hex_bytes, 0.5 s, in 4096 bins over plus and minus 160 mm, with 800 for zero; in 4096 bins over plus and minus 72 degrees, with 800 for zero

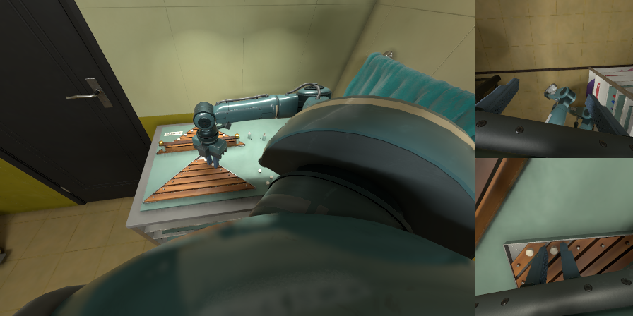R -94 465 390, 0 100 0, 88 0 -48, 21. L -486 265 -246, -1 100 0, 13 0 99, 110. Base. Head -51 48. Camera 502, 0 75 67, 100 0 0

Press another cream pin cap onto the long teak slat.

9999716DB800800800BF1800800800800800800000800800800800800
